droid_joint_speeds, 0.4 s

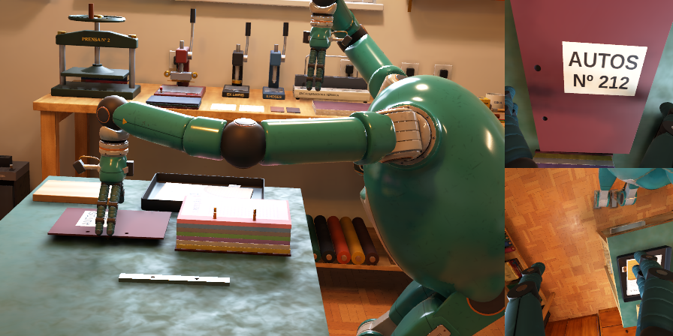R joints 136 89 -54 125 136 -112 -10, 308 -226 280, 0 0 -100, 0 100 0, 126, tips 0 -75 146, 12 74 147, -12 74 147. L joints 102 59 -59 55 84 -95 121, 661 338 24, 1 0 -100, 23 -97 1, 126, tips 0 102 126, 12 -101 130, -12 -102 129. Torso joints 367. Base. Camera 79 1731 538, 19 -95 -25, -98 -21 5

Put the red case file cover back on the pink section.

[0.00, 0.00, 0.00, 0.00, 0.00, 0.00, 0.00, 0.00, 0.000, 0.000, 0.000, 0.000, 0.000, 0.000, 0.000, 0.000, 0.000, -0.07, -0.03, 0.00, -0.02, -0.03, 0.08, -0.03, 0.00, 0.000, 0.000, 0.000, 0.000, 0.000, 0.000, 0.000, 0.000, 0.000, 0.000, 0.000, 0.000, 0.000]
